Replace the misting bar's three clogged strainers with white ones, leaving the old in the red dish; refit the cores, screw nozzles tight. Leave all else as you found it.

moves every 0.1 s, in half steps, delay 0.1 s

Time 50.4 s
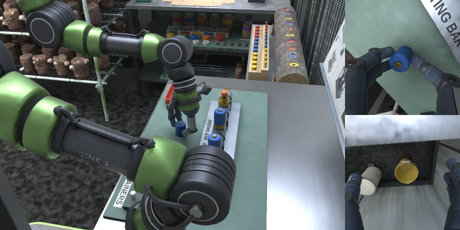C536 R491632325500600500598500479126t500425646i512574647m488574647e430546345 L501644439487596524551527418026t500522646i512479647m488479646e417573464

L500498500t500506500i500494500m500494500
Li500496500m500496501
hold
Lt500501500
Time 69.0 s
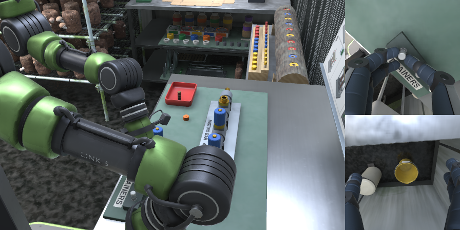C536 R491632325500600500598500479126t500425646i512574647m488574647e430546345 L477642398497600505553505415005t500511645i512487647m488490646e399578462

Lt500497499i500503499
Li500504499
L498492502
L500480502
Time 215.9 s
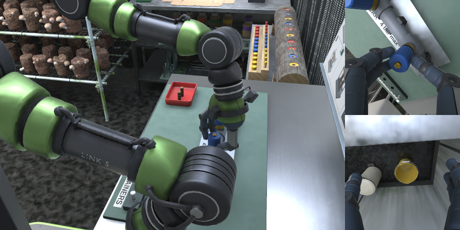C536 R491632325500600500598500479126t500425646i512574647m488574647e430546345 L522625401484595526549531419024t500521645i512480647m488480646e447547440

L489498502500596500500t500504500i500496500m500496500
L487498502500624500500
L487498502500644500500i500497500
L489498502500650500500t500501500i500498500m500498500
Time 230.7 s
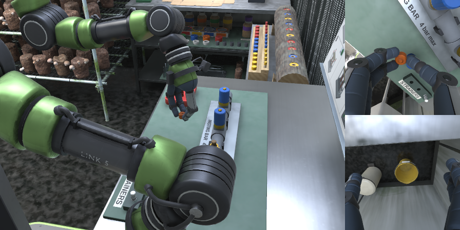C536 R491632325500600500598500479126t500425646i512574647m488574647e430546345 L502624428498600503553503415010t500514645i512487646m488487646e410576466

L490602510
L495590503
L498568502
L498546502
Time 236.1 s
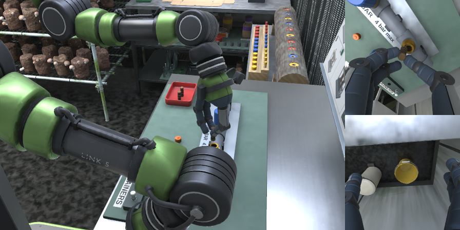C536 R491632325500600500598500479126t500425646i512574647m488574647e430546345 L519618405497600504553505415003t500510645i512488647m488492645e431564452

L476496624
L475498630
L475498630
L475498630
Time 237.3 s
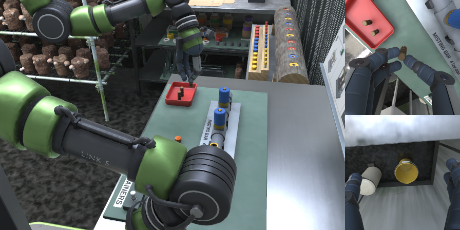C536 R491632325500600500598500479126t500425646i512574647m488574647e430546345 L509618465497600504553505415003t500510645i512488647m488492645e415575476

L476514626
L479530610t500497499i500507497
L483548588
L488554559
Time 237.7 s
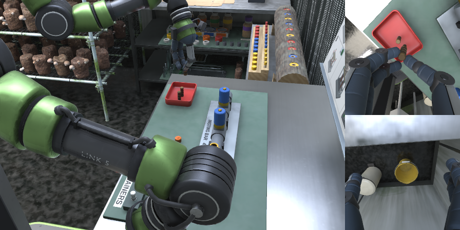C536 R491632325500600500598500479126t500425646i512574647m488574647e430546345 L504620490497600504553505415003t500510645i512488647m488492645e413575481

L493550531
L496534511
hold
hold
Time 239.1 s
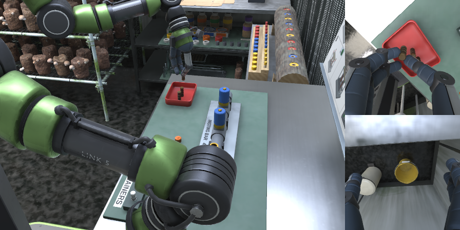C536 R491632325500600500598500479126t500425646i512574647m488574647e430546345 L503629497497600505553505415003t500510645i512488646m488492645e413575483

L499524504
L501542506
L501550506
L501548504
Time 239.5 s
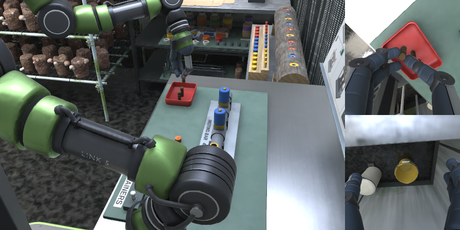C536 R491632325500600500598500479126t500425646i512574647m488574647e430546345 L504633498497600505553505415003t500510645i512488646m488492645e413575484

L500538502t500498499i500505498
L498522500t500499500i500502500
L498510500t500501500i500499500m500499500
Lt500502500i500498500m500497500
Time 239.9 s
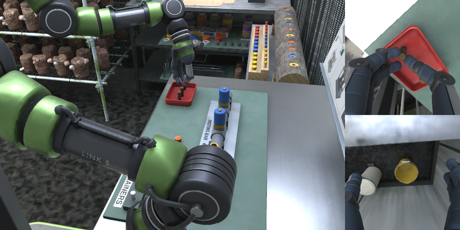C536 R491632325500600500598500479126t500425646i512574647m488574647e430546345 L504640498497600505553506415003t500511645i512488647m488492645e414574484

Lt500503500i500497500m500496500
Lt500504500i500496500m500495500
Lt500505500i500496500m500494501
Lt500504500m500495501
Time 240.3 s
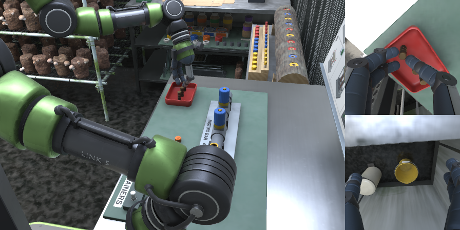C536 R491632325500600500598500479126t500425646i512574647m488574647e430546345 L504641498497600505553505415009t500513645i512486647m488489645e414574484

Lt500503500m500496501
L498492500
L498480500m500498501
L496470497
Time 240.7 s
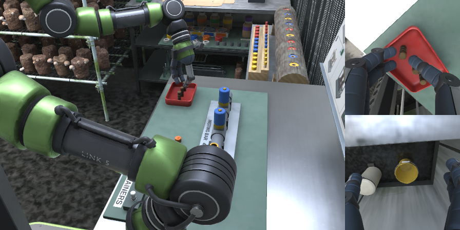C536 R491632325500600500598500479126t500425646i512574647m488574647e430546345 L504640498497600505553505415018t500518645i512482647m488484646e414574484

L495468491
L489472472
L483480446500502500500
L476486417
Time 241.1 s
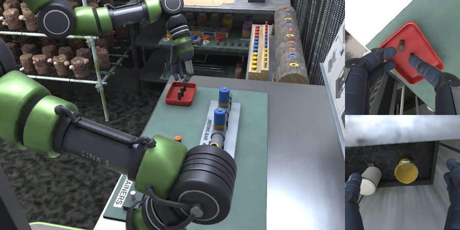C536 R491632325500600500598500479126t500425646i512574647m488574647e430546345 L503635496497600505553505415019t500518645i512482647m488483647e413575483

L470492391500504500500
L465496376500504500500
L462498369500504500500
L462500369498504500500
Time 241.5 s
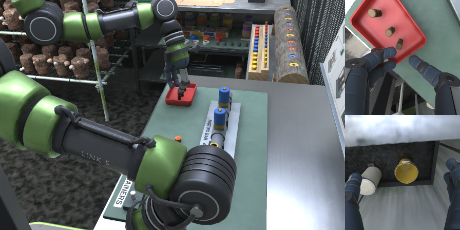C536 R491632325500600500598500479126t500425646i512574647m488574647e430546345 L499634478497600505551506414019t500518645i512482647m488483647e406577478

L462500369498504500500
L464500370498504500500
L464500370498504500500
L464500370500504500500
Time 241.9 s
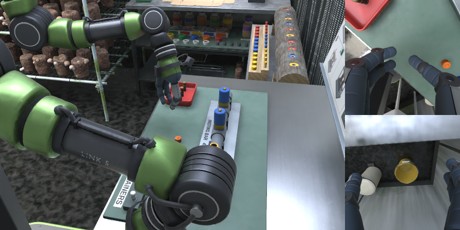C536 R491632325500600500598500479126t500425646i512574647m488574647e430546345 L493634455497600505549506413019t500518645i512482647m488483647e399579473

L462498369498504500500
L464498372498504500500
L464500372498504500500
L464500372
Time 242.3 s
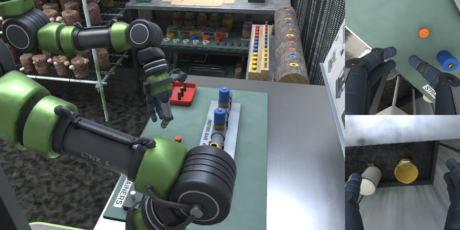C536 R491632325500600500598500479126t500425646i512574647m488574647e430546345 L487634436498600505547506412019t500518645i512482647m488483647e396579470

L464500370500504500500
L464498370498504500500
L462498369498504500500
L462500371498504500500
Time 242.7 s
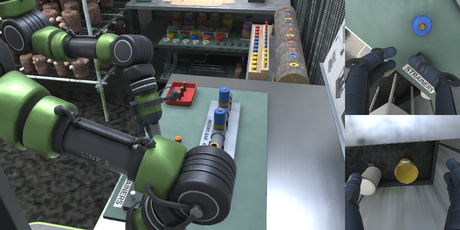C536 R491632325500600500598500479126t500425646i512574647m488574647e430546345 L482634413498600505545506411019t500518645i512482647m488483647e398579466

L464498370498504500500
L463500376
L466498382498504500500
L471500401
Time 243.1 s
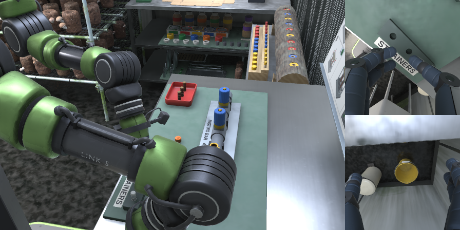C536 R491632325500600500598500479126t500425646i512574647m488574647e430546345 L475635388498600505543506410019t500518645i512482647m488483647e402577459

L478498427
L487500457
L493498481
hold
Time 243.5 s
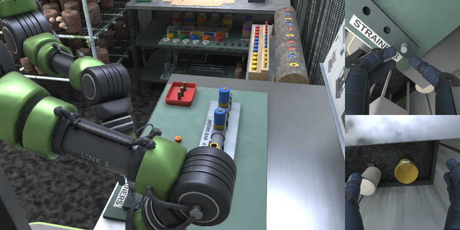C536 R491632325500600500598500479126t500425646i512574647m488574647e430546345 L471635376498600505542505409019t500518645i512482647m488483647e404575452

hold
hold
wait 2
L499498504
L499498506
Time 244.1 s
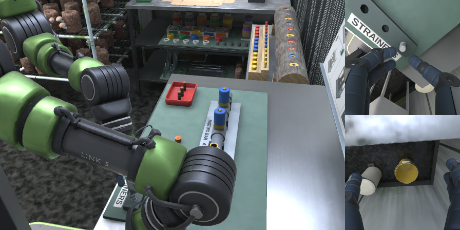C536 R491632325500600500598500479126t500425646i512574647m488574647e430546345 L471635376498600505542505409019t500518645i512482647m488483647e405575452

hold
hold
hold
hold
L498506502
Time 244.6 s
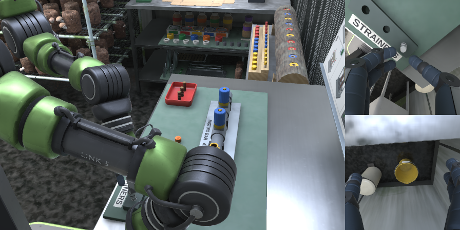C536 R491632325500600500598500479126t500425646i512574647m488574647e430546345 L471635376498600505542505409019t500518645i512482647m488483647e404575452

L498514502
L498524502
L498532502
L500532502
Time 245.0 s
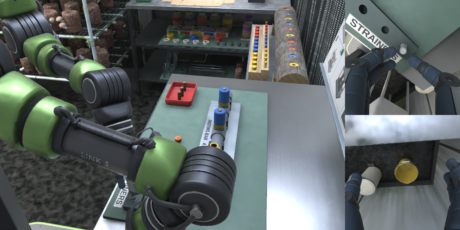C536 R491632325500600500598500479126t500425646i512574647m488574647e430546345 L471638376498600505542505409019t500518645i512482647m488483647e404575452

L500524502t500496500i500505500m500504500
L500514502t500495500i500506500m500505500
L498506502500502500500t500495500m500505500
Lt500495500i500505500m500505500
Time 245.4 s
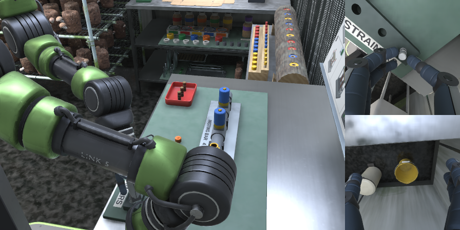C536 R491632325500600500598500479126t500425646i512574647m488574647e430546345 L471642376498600505542505409011t500515645i512486647m488486647e405575451

L498498502500500500500t500497499i500503499m500503499
Lt500495498i500505498m500504498
hold
Lt500495498i500505498m500503499
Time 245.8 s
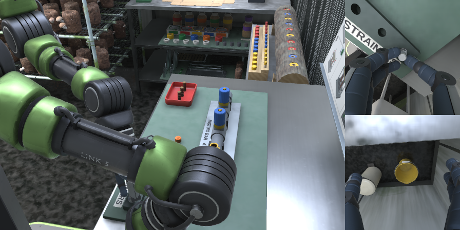C536 R491632325500600500598500479126t500425646i512574647m488574647e430546345 L471642376498600505542505409005t500511645i512489647m488490646e405575451

Lt500496499
Li500506498
hold
L498490502
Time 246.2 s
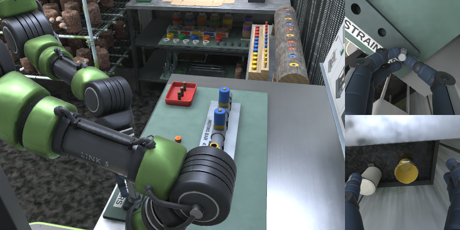C536 R491632325500600500598500479126t500425646i512574647m488574647e430546345 L471642376498600505542505409003t500511645i512489647m488493645e405575451

L498478502
L501456504
L503430505
L516410511
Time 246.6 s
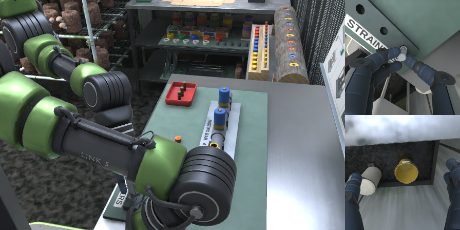C536 R491632325500600500598500479126t500425646i512574647m488574647e430546345 L471639376498600505542505409003t500511645i512489647m488493645e405575452

L531402518
L558412530500496500500
L583432545500492500500
L602456554502490500500
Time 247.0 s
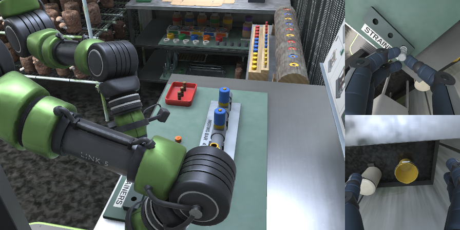C536 R491632325500600500598500479126t500425646i512574647m488574647e430546345 L478622379498600504543505410003t500511645i512489647m488493645e407574451

L613478560502490500500
L619490563500492500500
L620498566500492500500
L617498563500492500500
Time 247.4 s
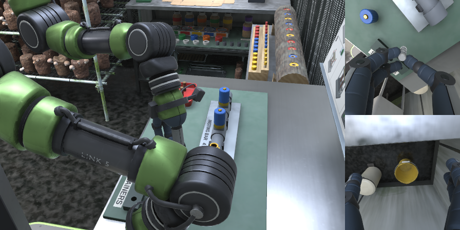C536 R491632325500600500598500479126t500425646i512574647m488574647e430546345 L495618388497600505547506412003t500511645i512489647m488493645e417571450

L609500560500490500500
L591498550500492498500
L566498538500494498500
L539498523
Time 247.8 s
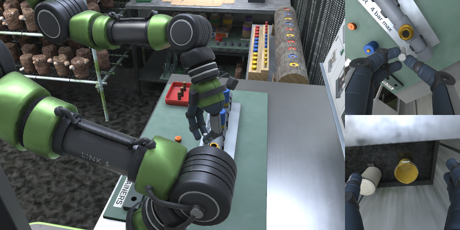C536 R491632325500600500598500479126t500425646i512574647m488574647e430546345 L516619399497600505552506415003t500511645i512489647m488493645e430564450

L518498511
hold
hold
hold
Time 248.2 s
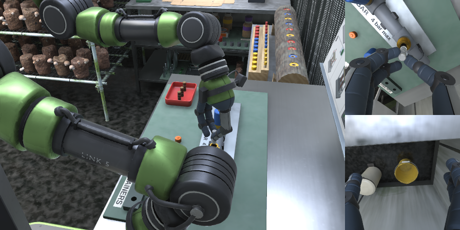C536 R491632325500600500598500479126t500425646i512574647m488574647e430546345 L520619400497600505553506415003t500511645i512489647m488493645e433562450

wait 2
L498506502
L496514501
L498522502
L498526502
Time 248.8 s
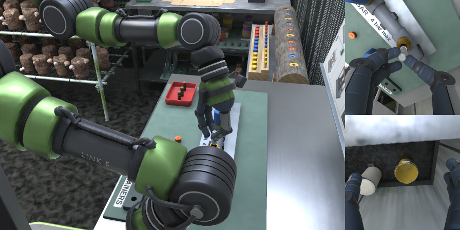C536 R491632325500600500598500479126t500425646i512574647m488574647e430546345 L520620400497600505553506415003t500511645i512489647m488493645e433562450

L500528502
L499528504t500498499i500505498
L500520502t500499500i500502500
Lt500501500i500499500m500499500
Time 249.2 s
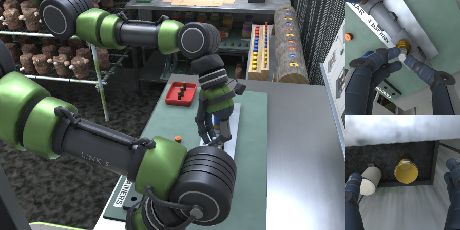C536 R491632325500600500598500479126t500425646i512574647m488574647e430546345 L520625400497600505553506415003t500511645i512489647m488493645e434562450

Lt500502500i500498500m500497500
Lt500503500i500497500m500496500
Lt500504500i500496500m500495500
Lt500505500i500496500m500494501
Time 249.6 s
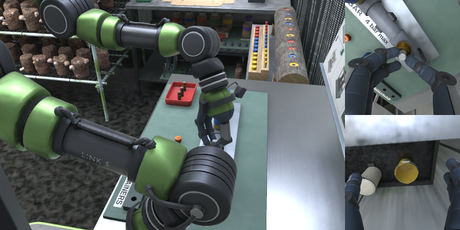C536 R491632325500600500598500479126t500425646i512574647m488574647e430546345 L520626400497600505553506415007t500513645i512486647m488491645e434562450

Lm500494501
hold
Lm500497501
Lt500501500
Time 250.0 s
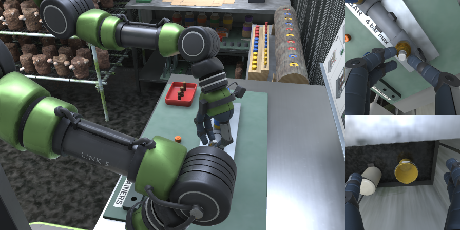C536 R491632325500600500598500479126t500425646i512574647m488574647e430546345 L520626400497600505553506415017t500518645i512483647m488484646e434562450

L498490502
L497480504
L495472505
L492470511t500503500i500497499m500497500
L479476527
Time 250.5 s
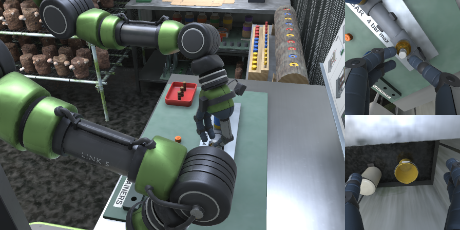C536 R491632325500600500598500479126t500425646i512574647m488574647e430546345 L520624401497600505553506415019t500519645i512483647m488483646e433562450

L467482549i500497500m500497500
L451488573498500500500
L439492591
L432504600498500500500
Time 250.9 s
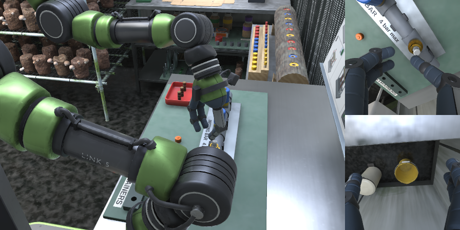C536 R491632325500600500598500479126t500425646i512574647m488574647e430546345 L517621405497600505553505415024t500521645i512480646m488480646e428567454

L429518601498500500500
L437542591
L448564574
L464582553
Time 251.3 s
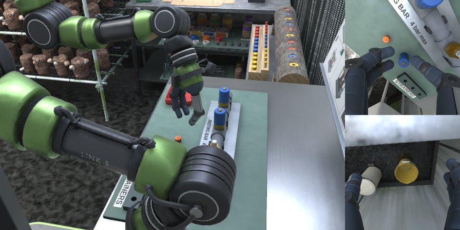C536 R491632325500600500598500479126t500425646i512574647m488574647e430546345 L504623424498600503553503415025t500521645i512479647m488480646e414575464

L476588532
L487576518
L493556507
L495530503
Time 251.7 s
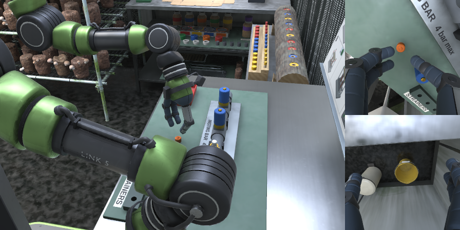C536 R491632325500600500598500479126t500425646i512574647m488574647e430546345 L500635431498600503553504415025t500521645i512479647m488480646e408577467

L498514502
hold
hold
L498498500
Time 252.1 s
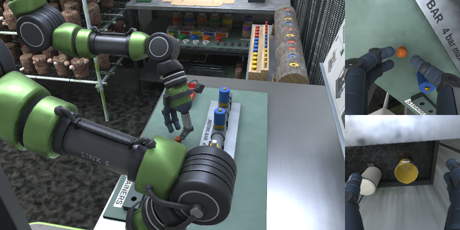C536 R491632325500600500598500479126t500425646i512574647m488574647e430546345 L499641431498600503553504415025t500521645i512479647m488480646e408577467

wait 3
L498498500
hold
hold
L496508501
L495520503
